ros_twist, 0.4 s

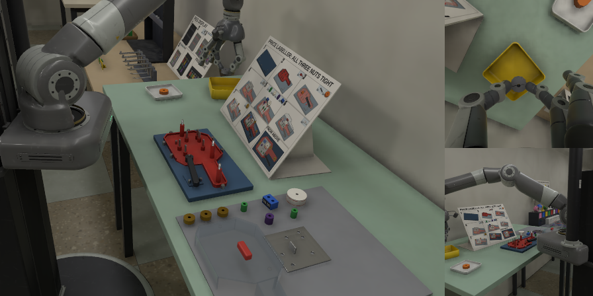R 519 543 964, -1 0 -100, -74 68 0, 27, tips 0 -27 176, 30 95 176, 0 24 178, -30 94 176. Base. Camera 338 -867 1450, 12 85 -51, 99 -9 9

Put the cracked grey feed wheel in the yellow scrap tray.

twist: {linear: {x: 0.013, y: 0.017, z: -0.059}, angular: {x: -0.01, y: 0.01, z: -0.01}}
gripper: {position: 0.012}
thumb: {thumb_x: 0.000, thumb_y: 0.000, thumb_z: 0.000}
index: {index_x: 0.000, index_y: -0.003, index_z: 0.000}
middle: {middle_x: 0.000, middle_y: 0.000, middle_z: 0.000}
ring: {ring_x: 0.000, ring_y: 0.000, ring_z: 0.000}
cmd_vel: {linear: {x: 0.000, y: 0.000}, angular: {z: 0.000}}
